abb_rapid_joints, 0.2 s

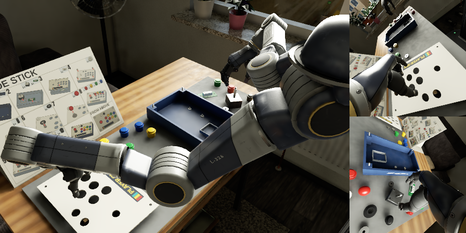R joints -25 55 86 89 -22 -107 -108, 453 -256 121, 0 0 -100, 60 80 0, 65, tips 15 7 125, 24 87 125, 6 87 125, -10 40 67, -22 39 59. L joints 40 50 -6 42 38 -111 -112, 461 410 98, 0 0 -100, -10 99 0, 55, tips 15 1 125, 15 -95 126, 6 -43 74, -10 -40 66, -22 -39 60. Torso joints 683. Base. Camera -35 630 715, 53 -58 -62, -73 -68 2
T_ROB_R: MoveAbsJ [-25.5,55.3,86.2,88.5,-21.6,-106.7,-107.9], vmax, fine, tool0;
T_ROB_R: g_MoveTo 65.0;
T_ROB_R: Set_thumb [14.8,6.7,124.6];
T_ROB_R: Set_index [23.7,86.7,125.3];
T_ROB_R: Set_middle [6.0,86.8,125.3];
T_ROB_R: Set_ring [-10.0,40.1,66.5];
T_ROB_R: Set_little [-21.6,39.2,59.1];
T_ROB_L: MoveAbsJ [39.6,50.5,-5.9,42.3,37.7,-110.7,-112.4], vmax, fine, tool0;
T_ROB_L: g_MoveTo 55.3;
T_ROB_L: Set_thumb [14.8,1.4,124.6];
T_ROB_L: Set_index [15.3,-94.5,125.6];
T_ROB_L: Set_middle [6.2,-43.4,74.3];
T_ROB_L: Set_ring [-10.0,-40.2,66.5];
T_ROB_L: Set_little [-21.5,-39.0,59.9];
Set_torso [683.3];
Set_base [0.0,0.0,0.0];

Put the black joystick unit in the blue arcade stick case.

T_ROB_R: MoveAbsJ [-25.6,55.1,86.2,88.7,-21.4,-106.6,-108.1], vmax, fine, tool0;
T_ROB_R: g_MoveTo 65.5;
T_ROB_R: Set_thumb [15.4,6.4,124.6];
T_ROB_R: Set_index [23.8,86.9,125.2];
T_ROB_R: Set_middle [6.0,87.0,125.3];
T_ROB_R: Set_ring [-10.0,39.6,66.2];
T_ROB_R: Set_little [-21.3,39.4,58.6];
T_ROB_L: MoveAbsJ [40.2,53.1,-7.6,35.5,37.0,-109.1,-119.3], vmax, fine, tool0;
T_ROB_L: g_MoveTo 55.0;
T_ROB_L: Set_thumb [15.6,1.7,124.2];
T_ROB_L: Set_index [15.3,-94.7,125.6];
T_ROB_L: Set_middle [6.2,-43.2,74.9];
T_ROB_L: Set_ring [-10.1,-40.0,66.7];
T_ROB_L: Set_little [-21.1,-39.0,60.2];
Set_base [-0.1,0.0,0.0];
